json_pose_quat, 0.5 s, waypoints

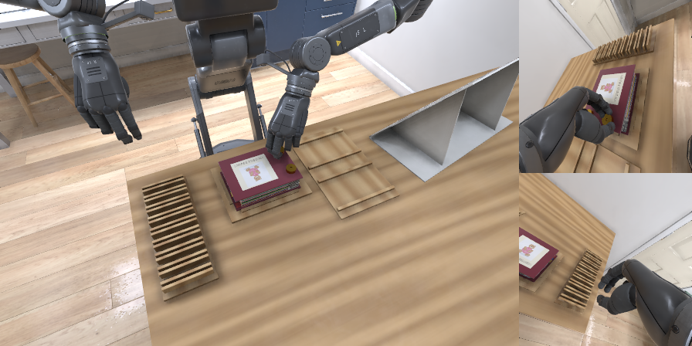R 421 -289 198, 0 0 -100, 100 1 0, 10, tips 15 34 124, 24 59 125, 7 59 125, -10 40 66, -22 39 60. L 430 16 59, 1 -1 -100, -73 69 -1, 14, tips 17 -33 123, 24 -61 124, 6 -63 125, -10 -40 62, -21 -40 56. Base. Camera 863 -176 556, -59 19 -79, 31 95 0
{"right": {"position": [0.421, -0.289, 0.198], "rotation": [0.000, -0.703, -0.711, 0.000], "gripper": 0.010, "thumb": [0.015, 0.034, 0.124], "index": [0.024, 0.059, 0.125], "middle": [0.007, 0.059, 0.125], "ring": [-0.010, 0.040, 0.066], "little": [-0.022, 0.039, 0.060]}, "left": {"position": [0.430, 0.016, 0.059], "rotation": [0.002, -0.397, 0.918, -0.004], "gripper": 0.014, "thumb": [0.017, -0.033, 0.123], "index": [0.024, -0.061, 0.124], "middle": [0.006, -0.063, 0.125], "ring": [-0.010, -0.040, 0.062], "little": [-0.021, -0.040, 0.056]}, "base": [0.000, 0.000, 0.000]}

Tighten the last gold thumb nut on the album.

{"right": {"position": [0.421, -0.289, 0.197], "thumb": [0.016, 0.034, 0.125], "middle": [0.007, 0.060, 0.125], "little": [-0.021, 0.039, 0.059]}, "left": {"position": [0.432, 0.016, 0.061], "rotation": [-0.001, -0.084, 0.996, -0.007], "gripper": 0.000, "thumb": [0.015, -0.051, 0.117], "index": [0.022, -0.053, 0.122], "middle": [0.006, -0.051, 0.120], "ring": [-0.010, -0.041, 0.057], "little": [-0.021, -0.041, 0.052]}}
